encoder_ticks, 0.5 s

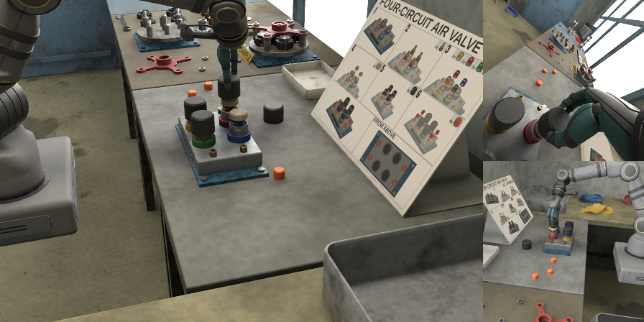R joints 31 24 28 85 27 66 -85, 513 36 139, -1 1 -100, 35 94 0, 40, tips 12 13 104, 20 66 105, 5 65 105. Torso joints 510. Base. Camera 253 -1029 562, 22 84 -49, 96 -27 -2
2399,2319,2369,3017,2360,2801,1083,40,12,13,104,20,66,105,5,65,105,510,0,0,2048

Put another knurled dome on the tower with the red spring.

2400,2322,2369,3030,2362,2788,1075,25,13,27,102,19,58,104,5,59,104,510,0,0,2048
